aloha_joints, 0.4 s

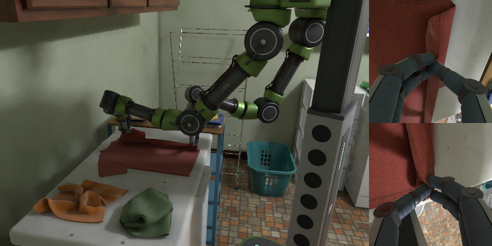R joints -48 18 93 17 -103 118, 417 122 898, 16 -34 -93, 38 -84 38, 0, tips 0 -8 145, 12 5 147, -12 5 147. L joints 21 31 71 62 -93 103, 677 289 946, 15 -34 -93, 39 -84 37, 0, tips 0 6 145, 12 -4 146, -12 -3 147. Torso joints 649. Base. Camera -333 1198 1496, 56 -75 -36, -80 -60 2
[0.363, 0.549, 1.241, 1.079, -1.616, 1.800, 0.00, 0.000, 0.006, 0.145, 0.012, -0.004, 0.146, -0.012, -0.003, 0.147, -0.832, 0.313, 1.623, 0.293, -1.798, 2.061, 0.00, 0.000, -0.008, 0.145, 0.012, 0.005, 0.147, -0.012, 0.005, 0.147, 0.649, 0.000, 0.000, 0.000]

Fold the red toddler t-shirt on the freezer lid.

[0.445, 0.535, 1.141, 1.159, -1.625, 1.661, 0.00, 0.000, -0.020, 0.129, 0.012, 0.016, 0.135, -0.012, 0.019, 0.135, -0.887, 0.339, 1.558, 0.207, -1.785, 2.085, 0.00, 0.000, 0.018, 0.130, 0.012, -0.016, 0.135, -0.012, -0.016, 0.135, 0.649, 0.000, 0.000, 0.000]
